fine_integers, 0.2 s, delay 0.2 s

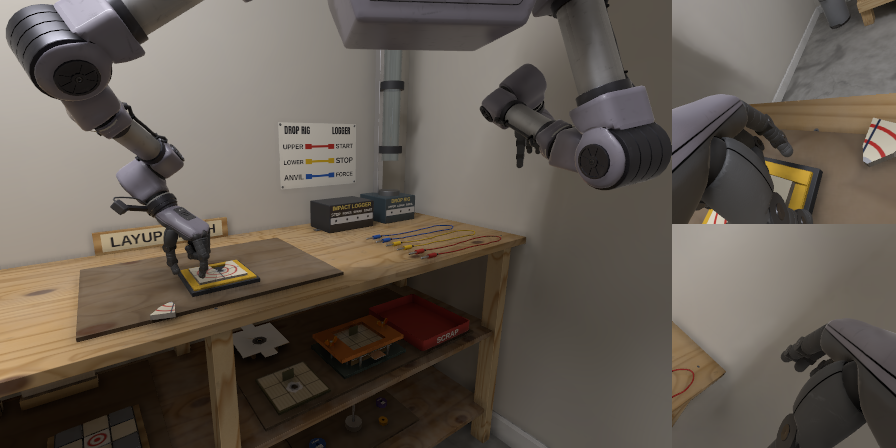R 329 -402 293, 20 -20 -96, 64 -71 28, 96, tips 15 -12 123, 26 105 124, 5 106 125, -16 106 122, -40 102 103. L 172 438 64, 0 -1 -100, 29 96 -1, 34, tips 15 -13 125, 23 -80 126, 5 -43 74, -11 -40 66, -27 -37 59. Base. Camera -588 186 338, 97 -8 -23, -9 -100 0
32933,-40155,29333,26826,10382,1654,9600,1501,-1204,12307,2592,10542,12444,500,10633,12532,-1610,10618,12174,-3972,10202,10319,17242,43787,6427,4584,31061,-155,3353,1480,-1286,12455,2345,-7978,12583,500,-4301,7374,-1129,-3990,6577,-2696,-3720,5917,0,0,0

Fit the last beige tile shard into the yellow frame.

32930,-40140,29316,26827,10383,1656,9600,1499,-1201,12307,2592,10539,12445,500,10631,12533,-1610,10615,12175,-3972,10200,10320,14745,44322,6436,9136,30099,-214,3348,1474,-1230,12456,2324,-7952,12583,500,-4310,7354,-1135,-3989,6588,-2734,-3753,5874,2,-8,0
